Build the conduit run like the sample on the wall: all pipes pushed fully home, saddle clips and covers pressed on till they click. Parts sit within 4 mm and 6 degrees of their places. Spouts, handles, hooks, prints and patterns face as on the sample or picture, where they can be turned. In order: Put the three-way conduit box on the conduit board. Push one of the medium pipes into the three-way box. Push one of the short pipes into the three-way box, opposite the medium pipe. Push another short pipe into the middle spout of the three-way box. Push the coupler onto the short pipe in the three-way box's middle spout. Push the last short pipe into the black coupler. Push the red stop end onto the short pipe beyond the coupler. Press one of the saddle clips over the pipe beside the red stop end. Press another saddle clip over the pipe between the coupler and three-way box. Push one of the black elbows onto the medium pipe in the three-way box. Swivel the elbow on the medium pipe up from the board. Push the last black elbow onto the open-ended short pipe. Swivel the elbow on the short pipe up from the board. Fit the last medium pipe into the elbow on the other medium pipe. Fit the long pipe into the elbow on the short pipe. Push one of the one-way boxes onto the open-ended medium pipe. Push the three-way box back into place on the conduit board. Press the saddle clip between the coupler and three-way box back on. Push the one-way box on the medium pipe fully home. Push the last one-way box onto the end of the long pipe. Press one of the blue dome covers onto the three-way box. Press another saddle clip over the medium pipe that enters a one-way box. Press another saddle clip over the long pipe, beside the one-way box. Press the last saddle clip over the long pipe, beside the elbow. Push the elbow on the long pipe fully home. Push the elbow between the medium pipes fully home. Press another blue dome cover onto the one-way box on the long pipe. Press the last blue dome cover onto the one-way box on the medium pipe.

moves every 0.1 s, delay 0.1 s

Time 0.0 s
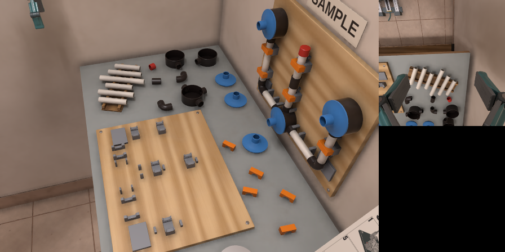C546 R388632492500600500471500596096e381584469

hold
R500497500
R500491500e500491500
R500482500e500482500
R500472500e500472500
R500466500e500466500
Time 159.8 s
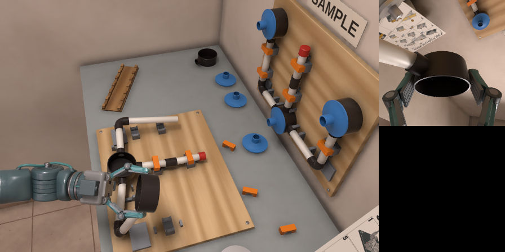C546 R484653348598490484508444582078e406650348

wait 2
R500502501
R501500501500500501500
R502498502500500502500
R503495502
R503494502499500503500
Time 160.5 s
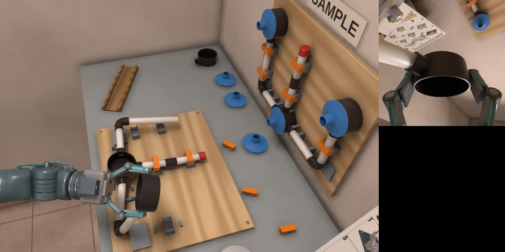C546 R484652348598491484508444582078e406650348

R503493501499500503500
R503493500499500503500
R503492500499500503500
R503493500
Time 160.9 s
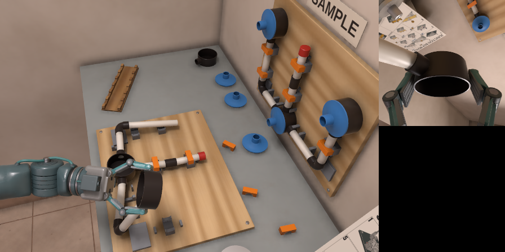C546 R485650348598494484510445583078e407647348

R502494500499500502500
R502497500
hold
hold
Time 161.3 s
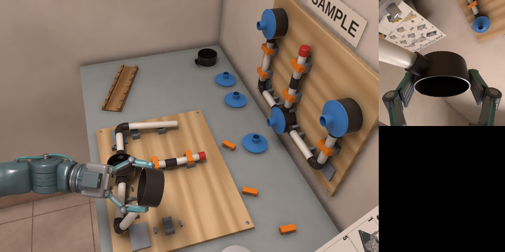C546 R486648348599496484511446583078e407644348

R500500500
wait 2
R505502501500500505500
R510505502499500509500
R518509503499499516500
R524514503499499521500
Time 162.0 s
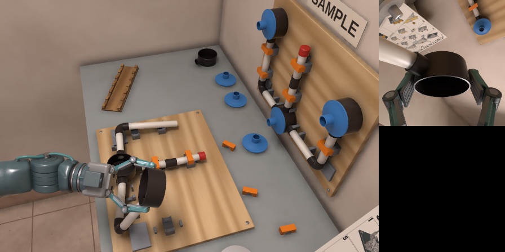C546 R487649349599499484513446583078e408643349

R528518504499499525500
R529522504499499527500
R530526504499499529500
R530530504499499530500
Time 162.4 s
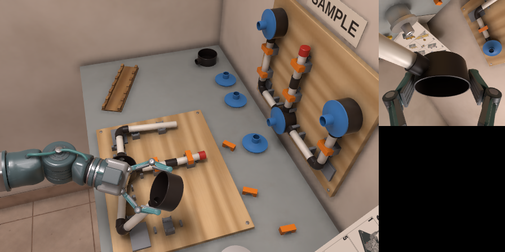C546 R495654350596523484525453584078e417637350

R529533504499499531500
R527536504499499532500
R524538503499499532500
R521539503498499531500
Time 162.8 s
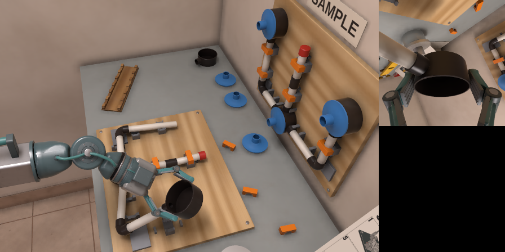C546 R504664351583552483539465585078e434631352

R519538504498499528500
R517535506498498524500
R517530507498497520500
R518525509498496516500
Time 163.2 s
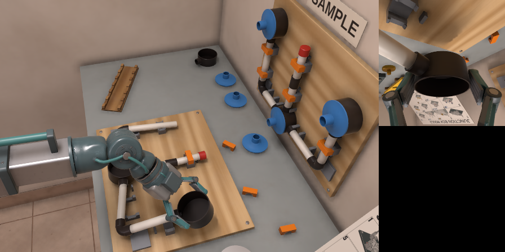C546 R511676352563576482546481587078e451631354

R519520510498495512500
R519516511499494509500
R517511511499494506500
R515508510499494504500
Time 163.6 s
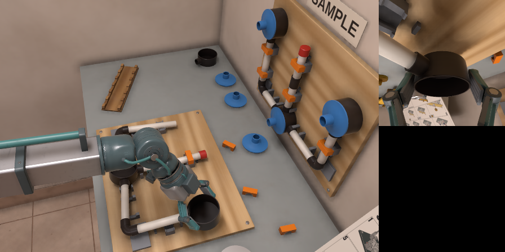C546 R517683355551584483544491589078e464633357

R511505508
R508504506500497501500
R505502503500498501500
hold
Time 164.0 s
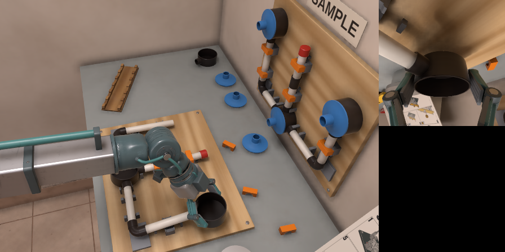C546 R521686358549586485540493592078e469634359

R502500500
R501500500
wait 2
R500504501499499502500
R500509502499498503500
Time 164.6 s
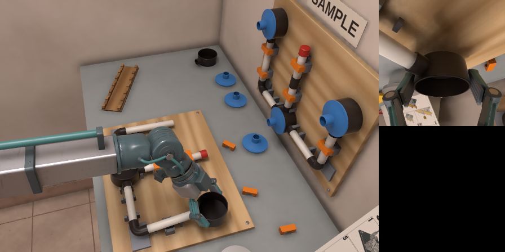C546 R521686358548586486539493592078e470634359

R499514504498497506500
R498516505498497507500
R498515504498498507500
R498513502499499505500
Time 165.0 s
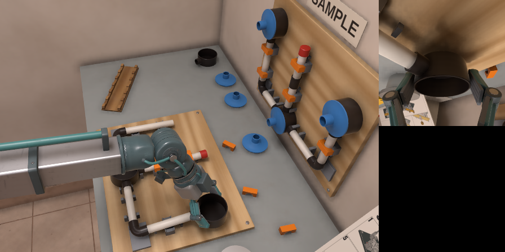C546 R521689359544588485537497593078e472636360

R499509500499500504500
R499506500
R500503500
hold
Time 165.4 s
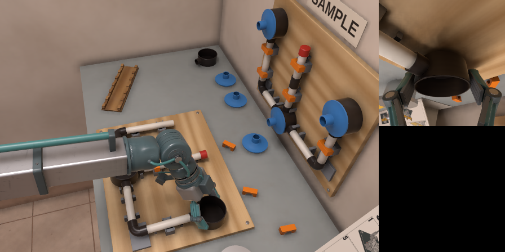C546 R521693360540590485536500593078e475638361

hold
R500501500500500500517
hold
hold
hold
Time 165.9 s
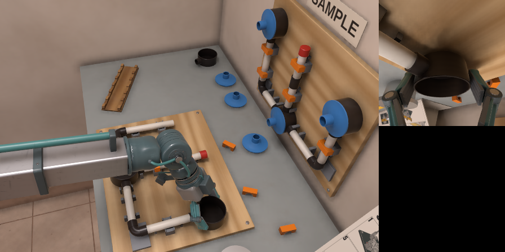C546 R521693360539591484536500593083e475638361

hold
hold
R500495500
R500487500
R494476503501500501500
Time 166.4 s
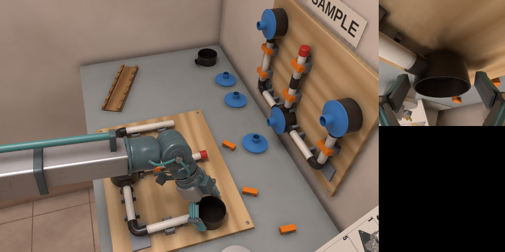C546 R521693360540591484536500593096e475638361

R485466508502501504500
R468464517503502508500
R448470528505503512500
R432480537506504515500
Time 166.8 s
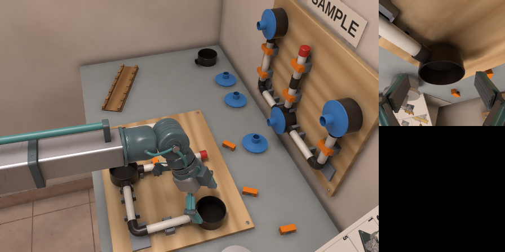C546 R517684362536592485537500593096e473630362

R423490542507505518500
R420496543507505519500
R419500543507505520500
R420502542507505519500
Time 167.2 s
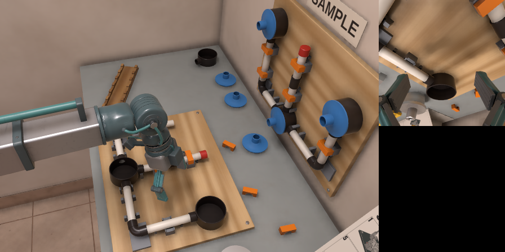C546 R494679374519598490541501591096e460623369

R423504540507505519500
R435507534506505516500
R452510526504504512500
R471510516503502508500
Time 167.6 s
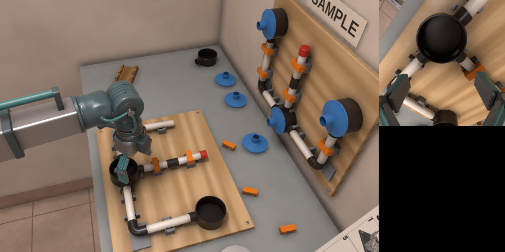C546 R469680386499600497546503589096e448622376

R485508508
hold
hold
hold
